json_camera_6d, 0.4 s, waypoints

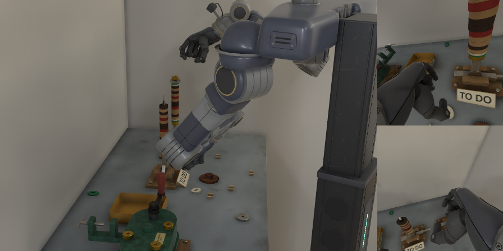R 4 -213 1740, -36 93 -4, -71 -24 66, 24, tips 16 20 107, 17 74 107, 7 44 74, -10 40 66, -21 39 59. L -11 135 1661, -14 79 59, 90 -14 40, 30, tips 16 -16 107, 16 -78 108, 6 -43 74, -10 -40 66, -21 -39 59. Base. Camera 782, 1 -94 -34
{"right": {"position": [0.004, -0.213, 1.740], "rotation": [-0.608, -0.269, -0.747, -0.708, -0.243, 0.663], "gripper": 0.024, "thumb": [0.016, 0.020, 0.107], "index": [0.017, 0.074, 0.107], "middle": [0.007, 0.044, 0.074], "ring": [-0.010, 0.040, 0.066], "little": [-0.021, 0.039, 0.059]}, "left": {"position": [-0.011, 0.135, 1.661], "rotation": [-0.400, -0.596, 0.696, 0.905, -0.137, 0.403], "gripper": 0.030, "thumb": [0.016, -0.016, 0.107], "index": [0.016, -0.078, 0.108], "middle": [0.006, -0.043, 0.074], "ring": [-0.010, -0.040, 0.066], "little": [-0.021, -0.039, 0.059]}, "base": [0.000, 0.000, 0.000]}

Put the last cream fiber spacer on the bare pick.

{"right": {"position": [0.004, -0.213, 1.740], "rotation": [-0.607, -0.269, -0.747, -0.708, -0.243, 0.663], "gripper": 0.024, "thumb": [0.016, 0.020, 0.107], "index": [0.017, 0.074, 0.107], "middle": [0.007, 0.043, 0.073], "ring": [-0.010, 0.040, 0.066], "little": [-0.022, 0.039, 0.059]}, "left": {"position": [0.034, 0.196, 1.673], "rotation": [-0.509, -0.527, 0.681, 0.849, -0.175, 0.499], "gripper": 0.030, "thumb": [0.015, -0.016, 0.107], "index": [0.016, -0.078, 0.108], "middle": [0.006, -0.043, 0.074], "ring": [-0.010, -0.040, 0.066], "little": [-0.021, -0.039, 0.059]}, "base": [0.000, 0.000, 0.000]}
